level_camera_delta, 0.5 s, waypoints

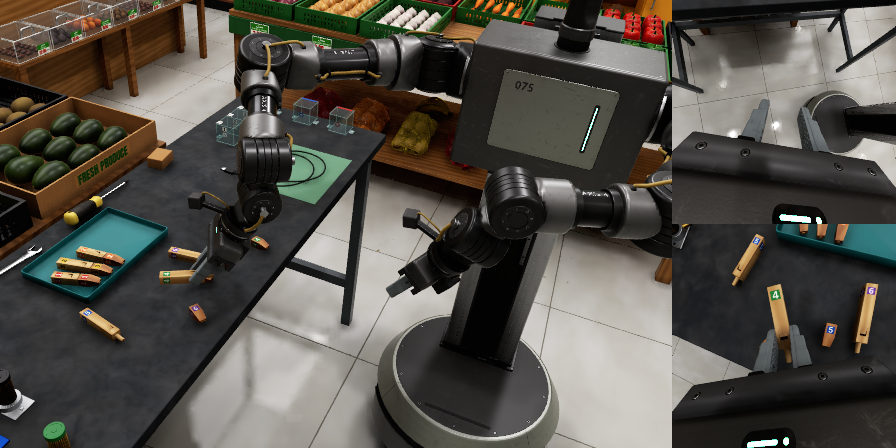R -209 763 858, -56 82 -9, -16 0 99, 17. L 169 696 786, -39 83 39, 71 0 70, 40. Camera 843, 4 59 81, 100 -7 0

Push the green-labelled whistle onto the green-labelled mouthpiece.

R652489490500392499483 L510511491497513497500
